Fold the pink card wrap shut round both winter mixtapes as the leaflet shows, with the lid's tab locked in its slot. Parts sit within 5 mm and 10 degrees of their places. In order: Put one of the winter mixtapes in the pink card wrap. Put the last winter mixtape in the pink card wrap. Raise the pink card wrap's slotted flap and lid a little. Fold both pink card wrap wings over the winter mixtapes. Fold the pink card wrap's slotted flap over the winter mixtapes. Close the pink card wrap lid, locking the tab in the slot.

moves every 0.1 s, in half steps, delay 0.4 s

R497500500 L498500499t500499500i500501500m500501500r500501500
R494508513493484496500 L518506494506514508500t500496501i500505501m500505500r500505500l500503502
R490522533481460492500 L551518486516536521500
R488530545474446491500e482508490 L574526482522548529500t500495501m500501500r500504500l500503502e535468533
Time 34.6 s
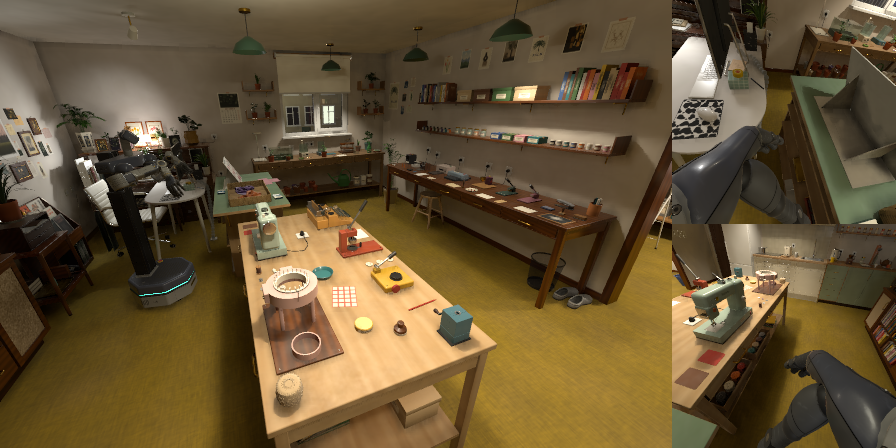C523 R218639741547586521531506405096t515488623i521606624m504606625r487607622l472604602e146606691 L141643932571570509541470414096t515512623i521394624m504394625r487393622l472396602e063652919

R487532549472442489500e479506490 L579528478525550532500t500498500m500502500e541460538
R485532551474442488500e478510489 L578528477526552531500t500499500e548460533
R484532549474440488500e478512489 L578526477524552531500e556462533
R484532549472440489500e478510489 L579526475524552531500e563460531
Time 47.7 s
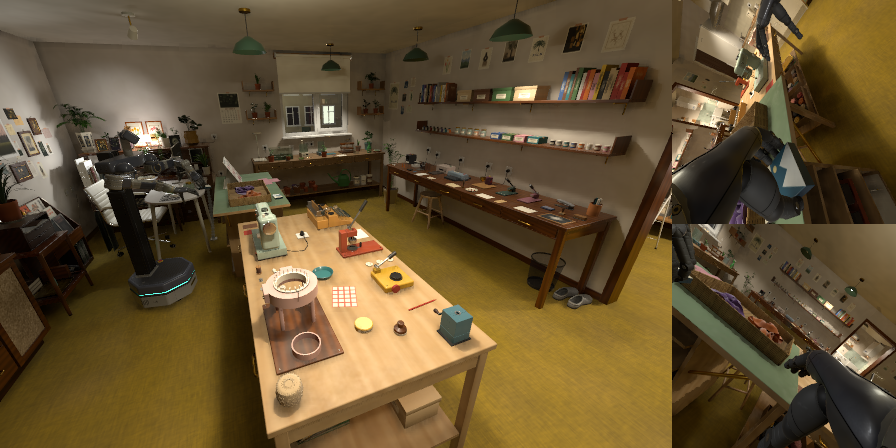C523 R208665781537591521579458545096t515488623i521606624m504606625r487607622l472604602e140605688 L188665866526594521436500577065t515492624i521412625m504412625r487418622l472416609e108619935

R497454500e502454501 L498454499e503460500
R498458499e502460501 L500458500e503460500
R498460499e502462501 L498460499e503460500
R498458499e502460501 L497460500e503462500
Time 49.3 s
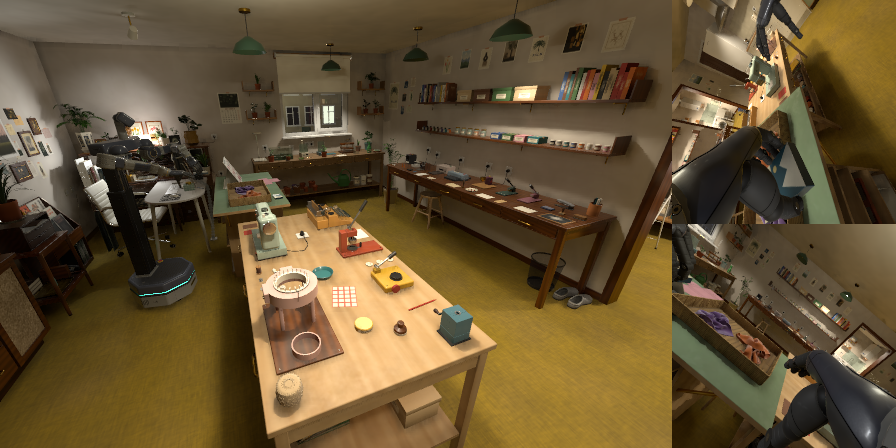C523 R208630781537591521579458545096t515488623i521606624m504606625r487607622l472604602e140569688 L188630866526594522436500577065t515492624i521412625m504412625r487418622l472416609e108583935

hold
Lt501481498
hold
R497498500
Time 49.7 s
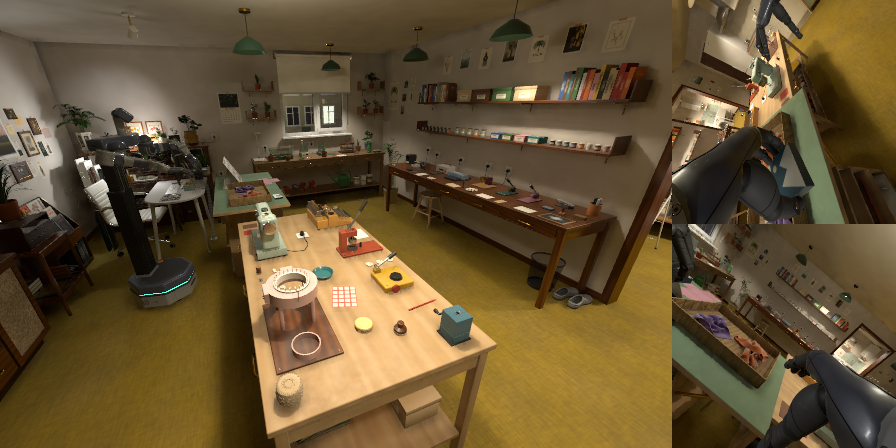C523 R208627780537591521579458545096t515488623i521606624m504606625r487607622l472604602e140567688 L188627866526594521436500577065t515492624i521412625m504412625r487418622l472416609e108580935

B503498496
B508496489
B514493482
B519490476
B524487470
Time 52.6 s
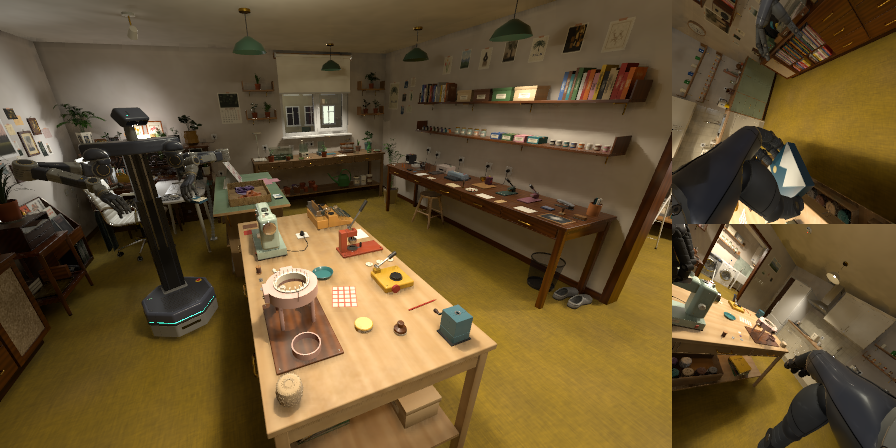C523 R209627592536591478577458453096t515488623i521606624m504606625r487607622l472604602e094567606 L275627651532594488537500593065t515492624i521412625m504412625r487418622l472416609e297580748

B529484462
B524487468
B520489474
B515492480
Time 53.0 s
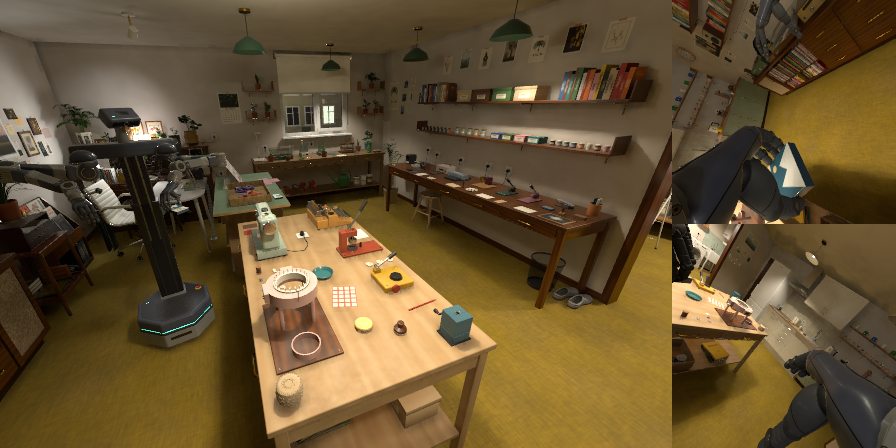C523 R192627567532591473569458441096t515488623i521606624m504606625r487607622l472604602e081567599 L266627615530594483551500586065t515492624i521412625m504412625r487418622l472416609e304580709

B510495487
B505498494
Lt501481498 B502499498
B502500500
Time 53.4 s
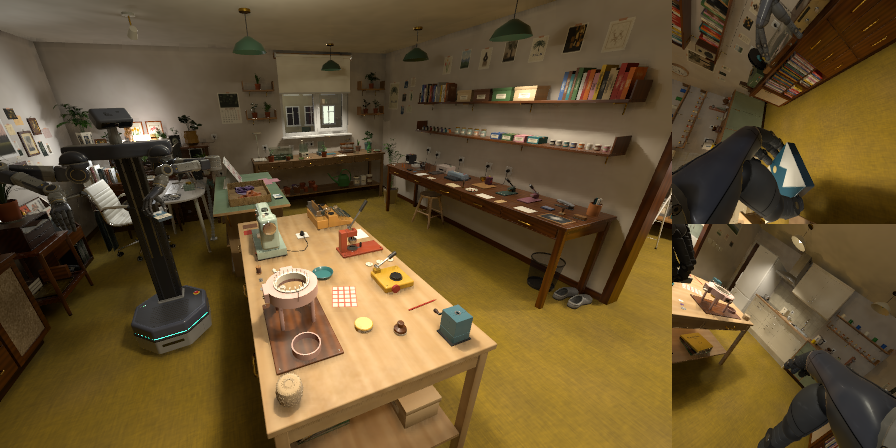C523 R180627554529591470563458435096t515488623i521606624m504606625r487607622l472604602e073567597 L258627595528594480559500581065t515492624i521412625m504412625r487418622l472416609e305580688

B505500501
B507500500
B509500500
B512500500
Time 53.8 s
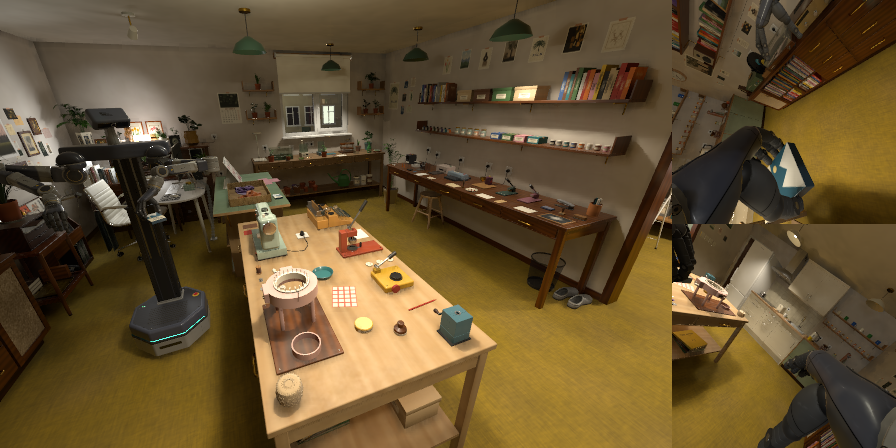C523 R178627552529591469562458434096t515488623i521606624m504606625r487607622l472604602e072567597 L257627591528594479560500580065t515492624i521412625m504412625r487418622l472416609e305580685

B515500500
B516500500
B518500500
B521500500
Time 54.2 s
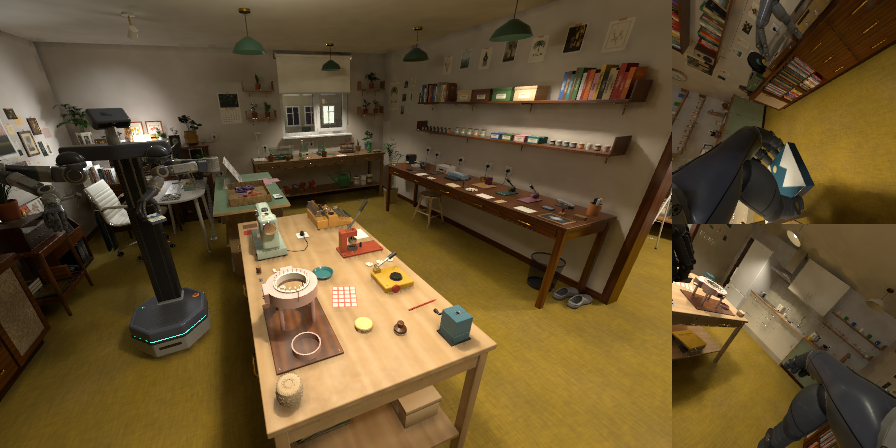C523 R179627549529591469562458434096t515488623i521606624m504606625r487607622l472604602e074567592 L258627588527594479560500580065t515492624i521412625m504412625r487418622l472416609e307580680

B523500500
B525500500
B527500500
B529500500
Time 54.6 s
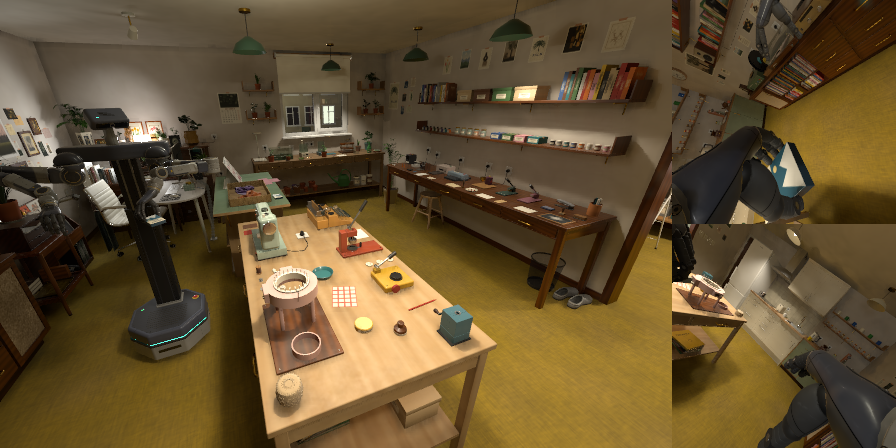C523 R182627542529591469562458434096t515488623i521606624m504606625r487607622l472604602e078567585 L261627581527594479560500580065t515492624i521412625m504412625r487418622l472416609e310580673

B531500500
B534500500
B536500500
B537500500
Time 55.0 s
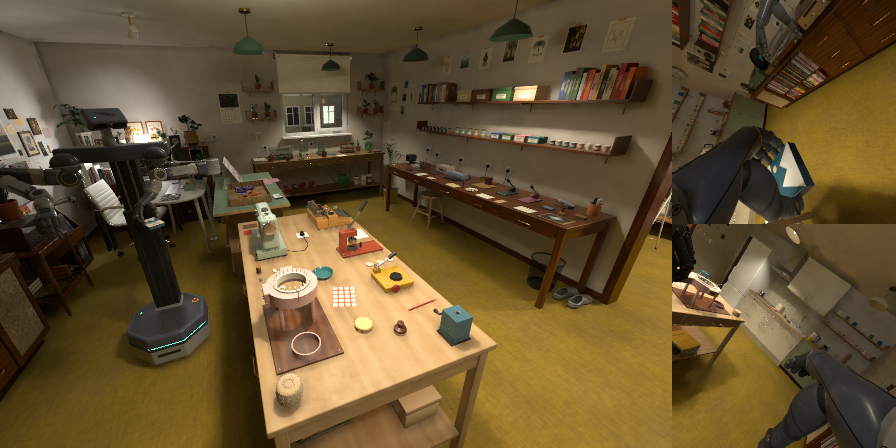C523 R187627531529591469562458434096t515488623i521606624m504606625r487607622l472604602e082567574 L266627570527594479560500580065t515492624i521412625m504412625r487418622l472416609e314580662

B539500500
B541500500
B542500500
B544500500
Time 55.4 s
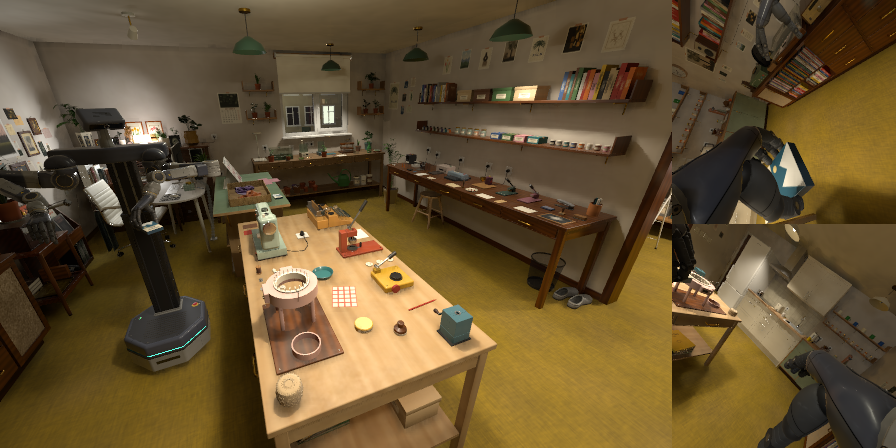C523 R193627517529591469562458434096t515488623i521606624m504606625r487607622l472604602e088567559 L272627556528594479560500580065t515492624i521412625m504412625r487418622l472416609e321580648

B546500500
B548500500
B549500500
B550500500
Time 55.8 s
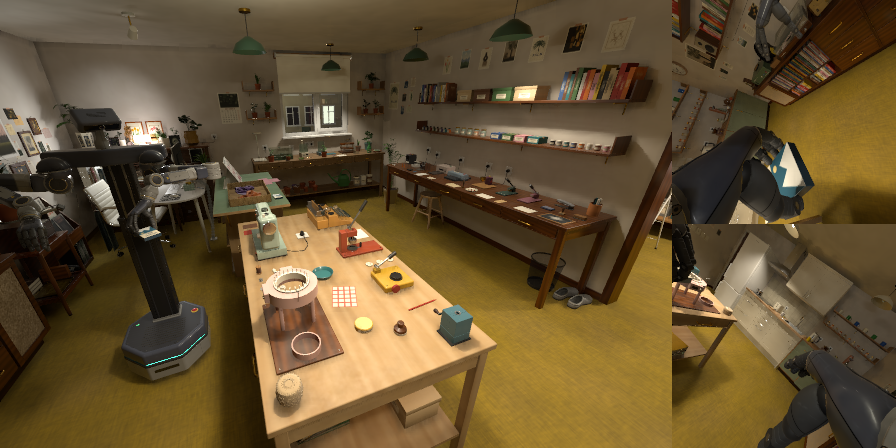C523 R200627500529591469562458434096t515488623i521606624m504606625r487607622l472604602e096567542 L279627539527594479560500580065t515492624i521412625m504412625r487418622l472416609e328580630

B551500500
B553500500
B554500500
B555500500
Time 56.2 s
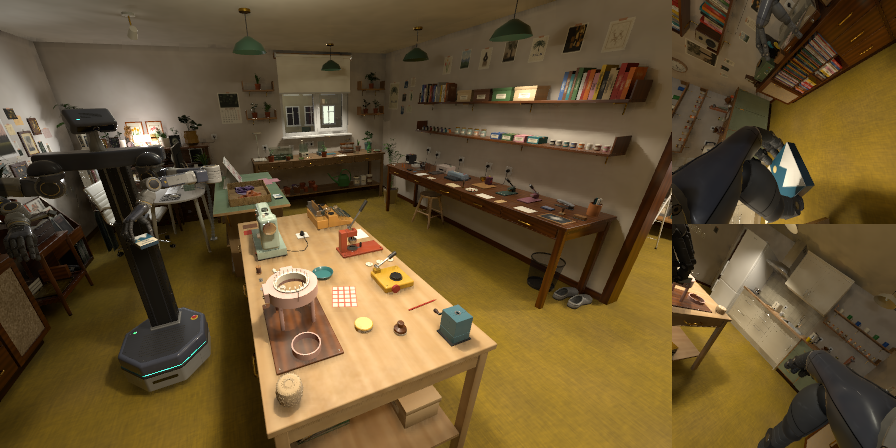C523 R209627481529591469562458434096t515488623i521606624m504606625r487607622l472604602e104567522 L287627519527594479560500580065t515492624i521412625m504412625r487418622l472416609e336580610

B556500500
B557500500
B558500500
B559500500
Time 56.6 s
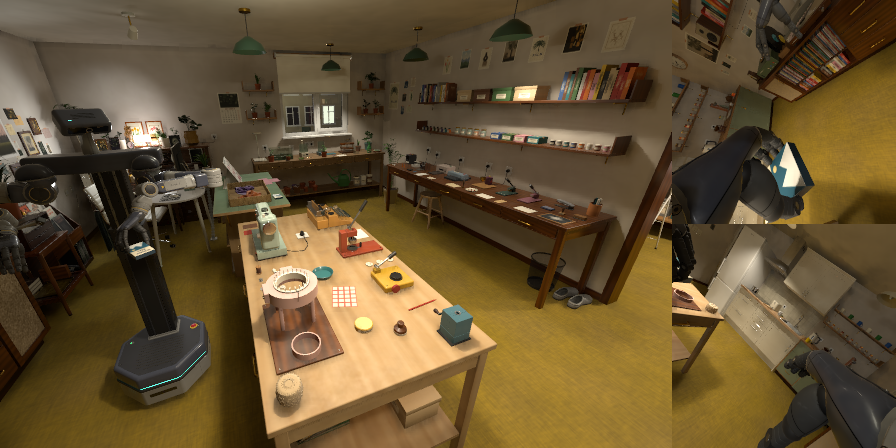C523 R218627459529591469562458434096t515488623i521606624m504606625r487607622l472604602e114567500 L296627498528594479560500580065t515492624i521412625m504412625r487418622l472416609e346580588

B560500500
B560500500
B561500500
B561500500
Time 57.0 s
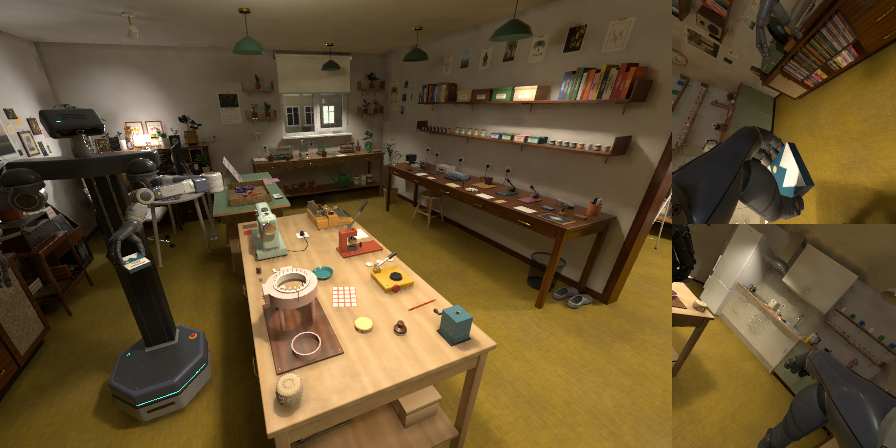C523 R228627435529591469562458434096t515488623i521606624m504606625r487607622l472604602e124567476 L306627474527594479560500580065t515492624i521412625m504412625r487418622l472416609e356580564

B562500500
B562500501
B562500501
B562500500
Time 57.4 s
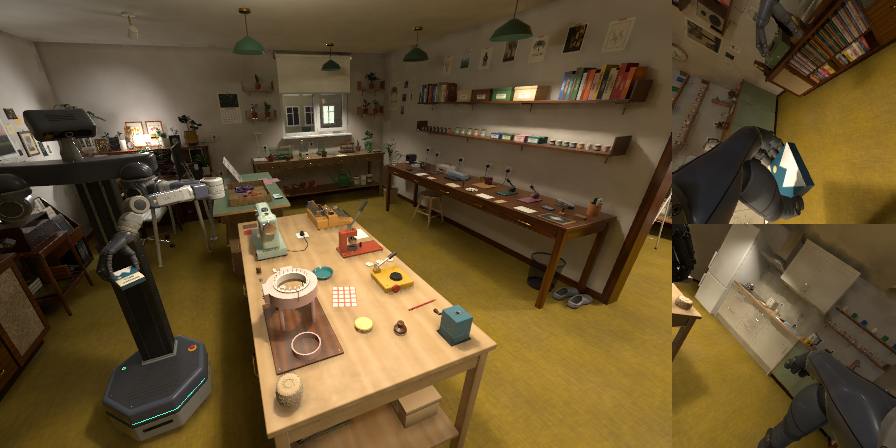C523 R239627410529591469562458434096t515488623i521606624m504606625r487607622l472604602e134567451 L317627449527594479560500580065t515492624i521412625m504412625r487418622l472416609e367580539

B562500500
B562500500
B562500500
B562500500
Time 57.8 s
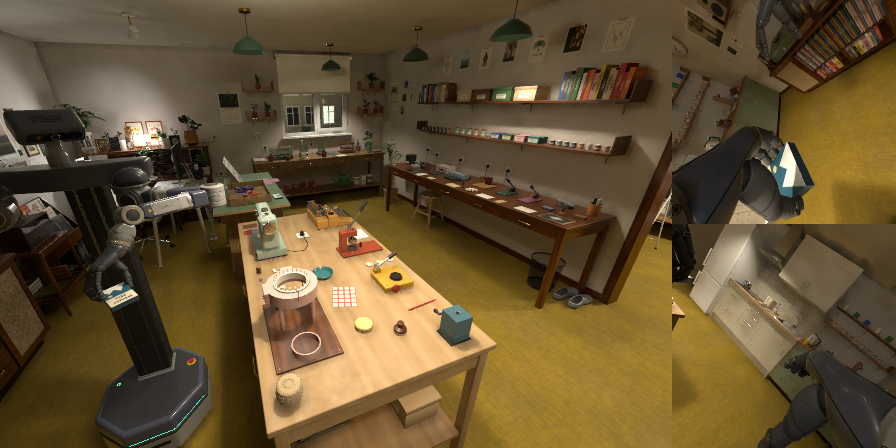C523 R250627385529591469562458434096t515488623i521606624m504606625r487607622l472604602e145567426 L328627424528594479560500580065t515492624i521412625m504412625r487418622l472416609e377580514

B561500500
B561500500
B561500500
B560500500
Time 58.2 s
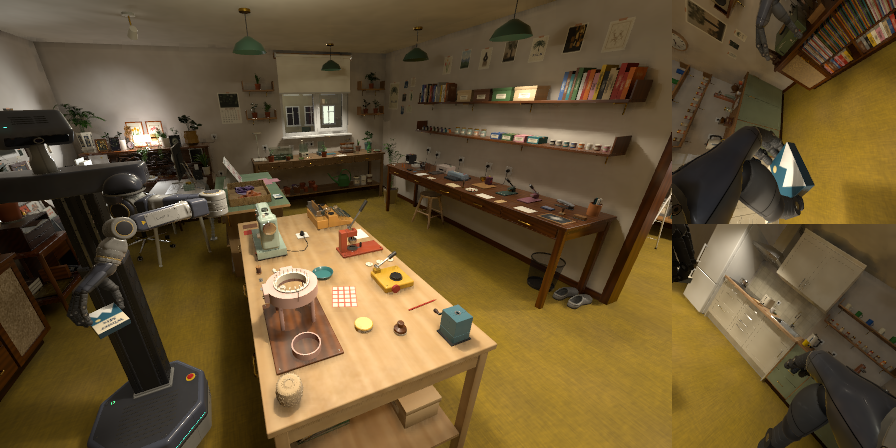C523 R260627359529591469562458434096t515488623i521606624m504606625r487607622l472604602e156567400 L339627398528594479560500580065t515492624i521412625m504412625r487418622l472416609e388580489

B559500500
B558500500
B557500500
B557500500
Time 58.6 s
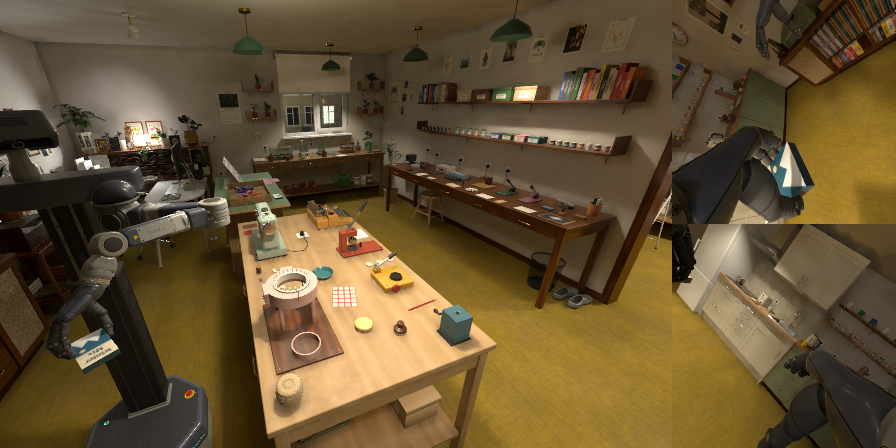C523 R271627334529591469562458434096t515488623i521606624m504606625r487607622l472604602e167567375 L350627373528594479560500580065t515492624i521412625m504412625r487418622l472416609e399580464

B556500500
B555500500
B553500500
B552500500
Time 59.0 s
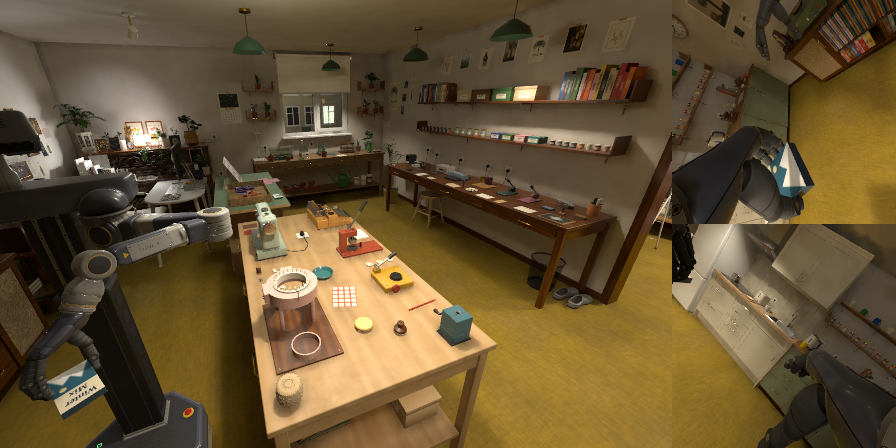C523 R281627310529591469562458434096t515488623i521606624m504606625r487607622l472604602e177567351 L360627349528594479560500580065t515492624i521412625m504412625r487418622l472416609e409580440

B551500500
B550500500
B548500500
B546500500
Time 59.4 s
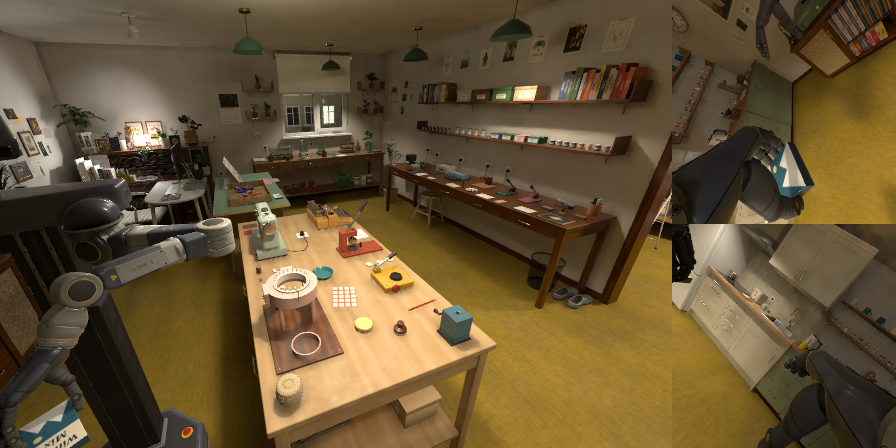C523 R291627288529591469562458434096t515488623i521606624m504606625r487607622l472604602e186567329 L369627327527594479560500580065t515492624i521412625m504412625r487418622l472416609e419580418

B545500500
B543500500
B541500500
B540500500
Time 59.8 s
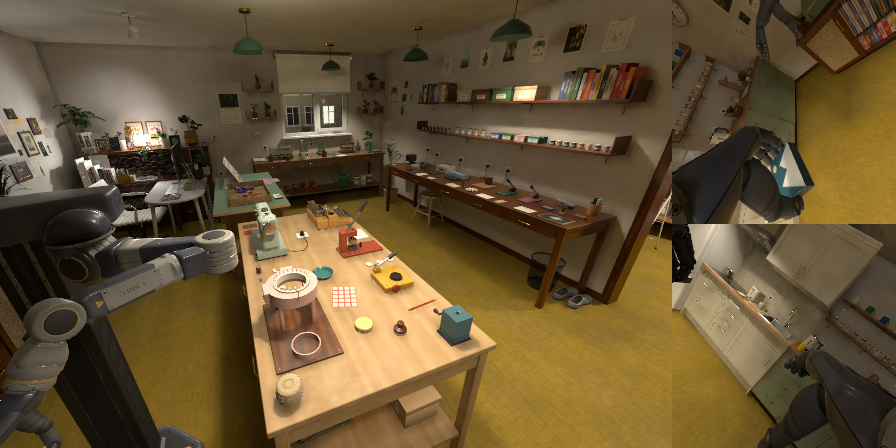C523 R299627268529591469562458434096t515488623i521606624m504606625r487607622l472604602e195567310 L378627307528594479560500580065t515492624i521412625m504412625r487418622l472416609e427580398

B538500500
B536500500
B534499500
B533499500
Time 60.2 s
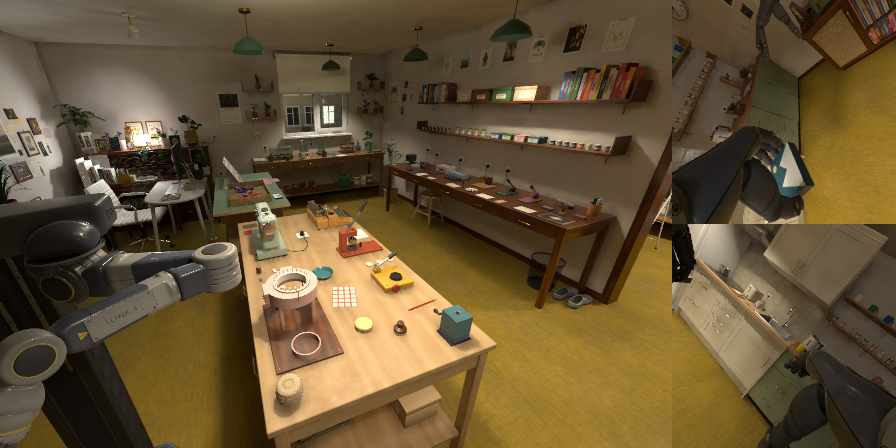C523 R307627250529591469562458434096t515488623i521606624m504606625r487607622l472604602e202567292 L385627289528594479560500580065t515492624i521412625m504412625r487418622l472416609e434580381

B530500500
B528501500
B526500500
B524500500
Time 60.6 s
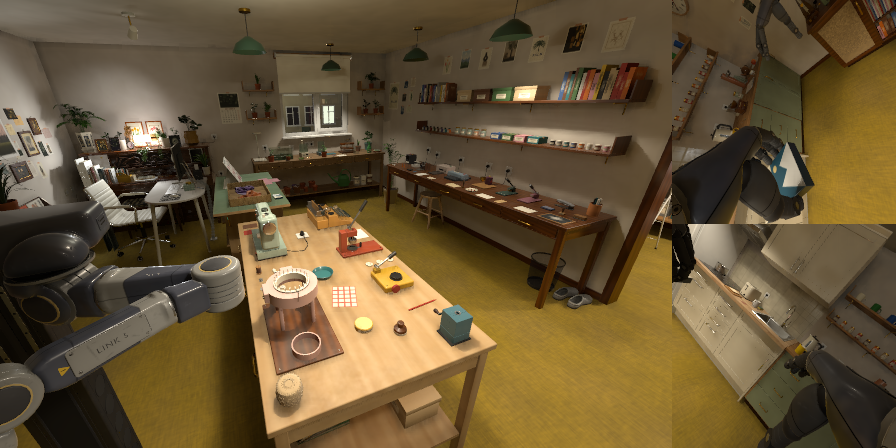C523 R313627236529591469562458434096t515488623i521606624m504606625r487607622l472604602e208567278 L392627275527594479560500580065t515492624i521412625m504412625r487418622l472416609e440580367

B522500500
B520500500
B517500500
B515500500
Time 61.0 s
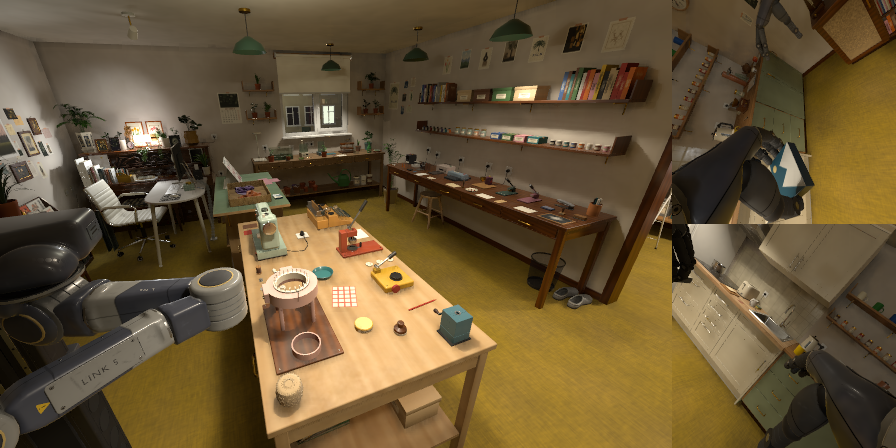C523 R318627224529591469562458434096t515488623i521606624m504606625r487607622l472604602e213567267 L397627263527594479560500580065t515492624i521412625m504412625r487418622l472416609e445580356

B513500500
B510500500
B508500500
B506500500
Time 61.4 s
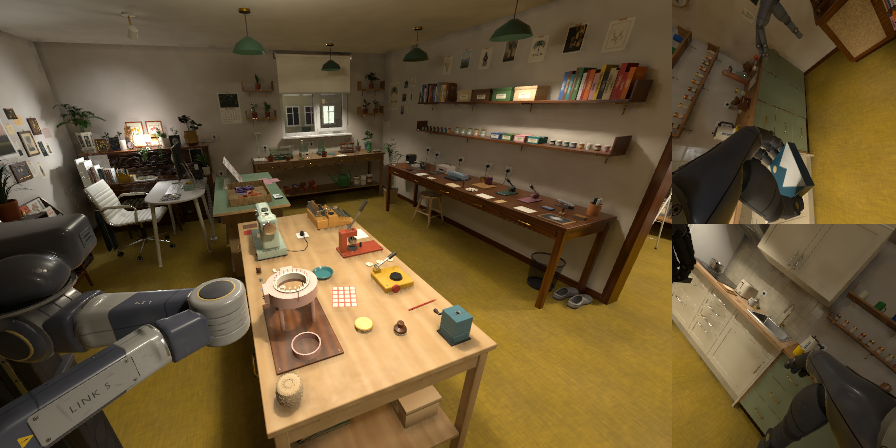C523 R321627216529591469562458434096t515488623i521606624m504606625r487607622l472604602e216567260 L400627255528594479560500580065t515492624i521412625m504412625r487418622l472416609e448580349

hold
B501500501
Lt499482499m501507500r500502499 B504500504
B511499510
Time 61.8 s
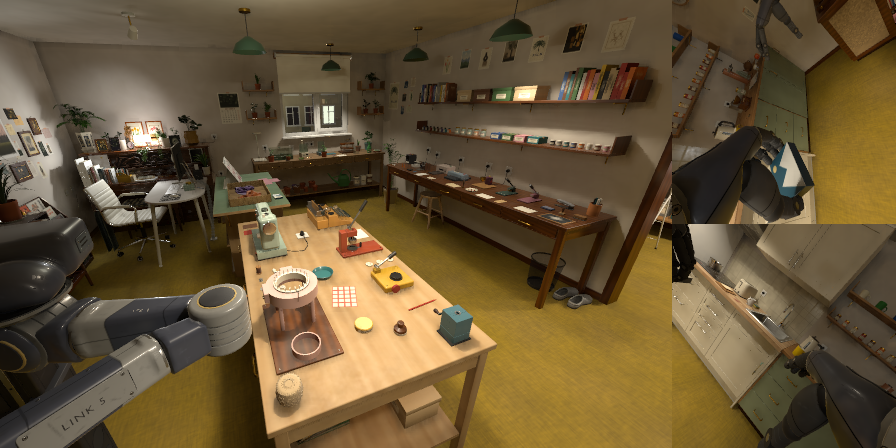C523 R323627213529591469562458434096t515488623i521606624m504606625r487607622l472604602e217567257 L401627252528594479560500580065t515492624i521412625m504412625r487418622l472416609e450580345

B518499518
B525499525
B531500530
B537500536
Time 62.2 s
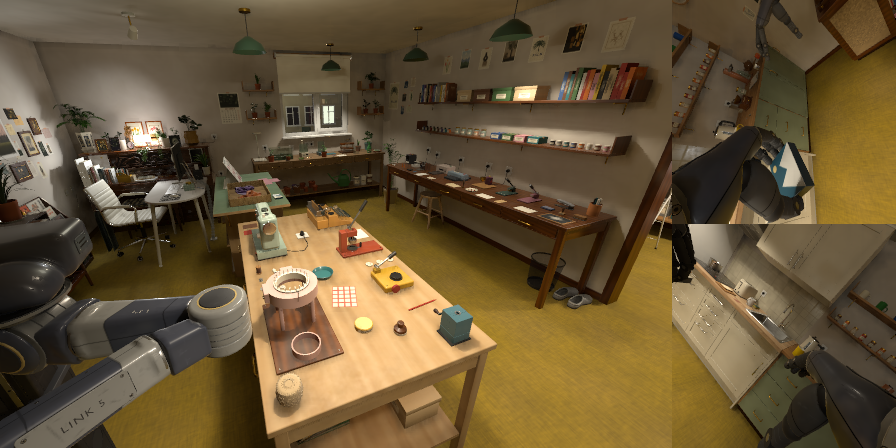C523 R324626212529590469562457434096t515488623i521606624m504606625r487607622l472604602e219567253 L402626252528594479559500580065t515492624i521412625m504412626r487418622l472416609e450580345

B542500541
B546500546
Lt501481498i500510500 B550500549
B553500552
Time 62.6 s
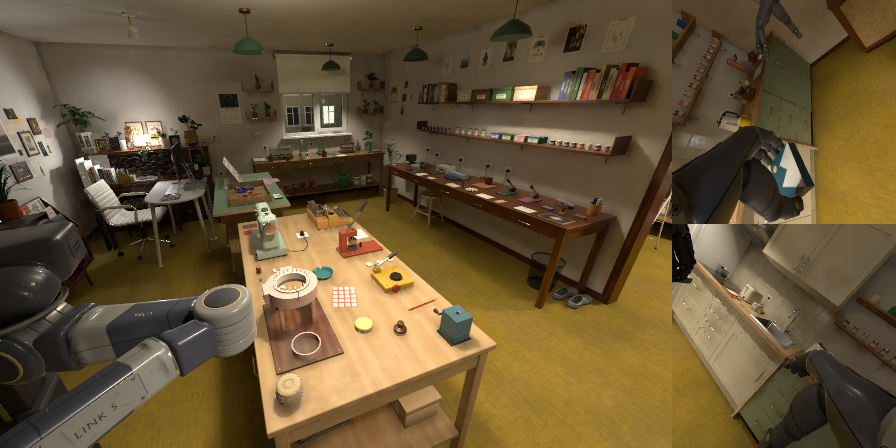C523 R339627201532591472568458440096t515488623i521606624m504606625r487607622l472604602e233567232 L414627247529594482553500585065t515492624i521412625m505412626r487418621l472416609e454580344

B556500555
B557500556
B557500556
B556501555
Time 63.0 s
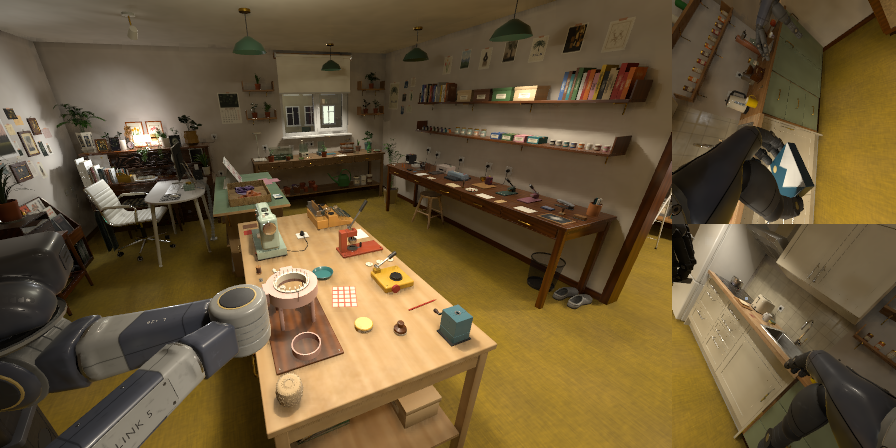C523 R368627186535591477576458450096t515488623i521606624m504606625r487607622l472604602e259567200 L435627243532594486540500592065t515492624i521412625m505412626r487418621l472416609e461580345

B555501554
B552500552
B549500549
B545500544
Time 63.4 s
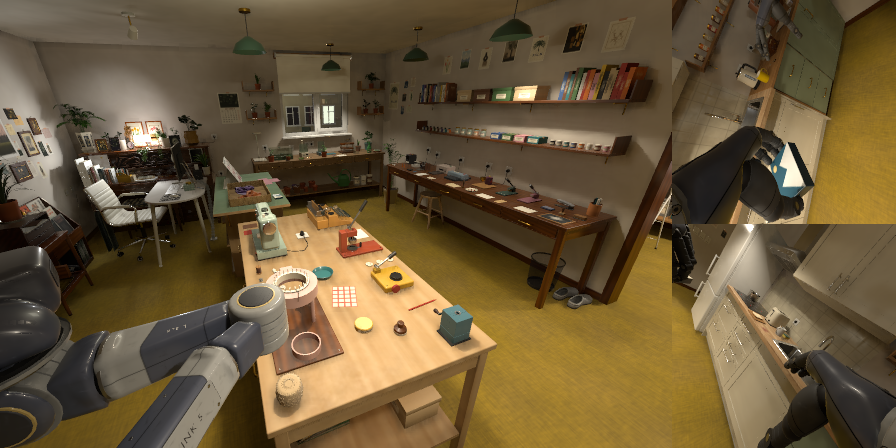C523 R404627174539591483583458464096t515488623i521606624m504606625r487607622l472604602e295567169 L461627241533594492523500597065t515492624i521412625m505412626r487418621l472416609e469580347

B541499540
B535499535
B529500529
B523500522
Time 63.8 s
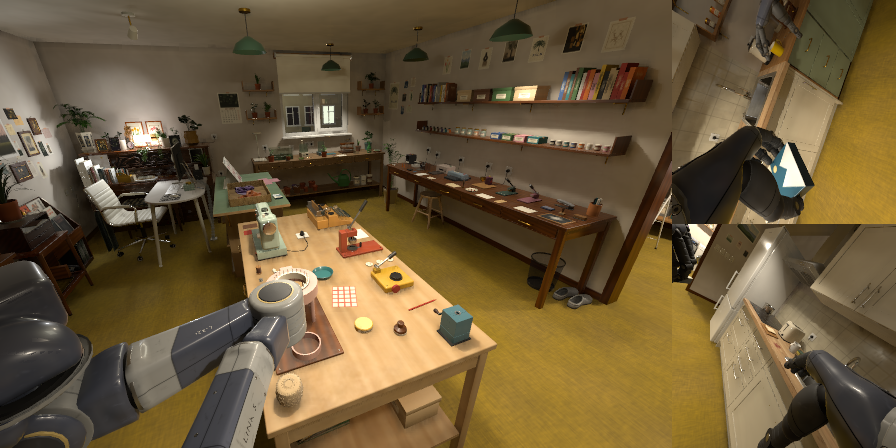C523 R439627169541591490588458478096t515488623i521606624m504606625r487607622l472604602e330567148 L484627244534594498508500600065t515492624i521412625m505412626r487418621l472416609e475580349

B516499516
B509499509
hold
hold
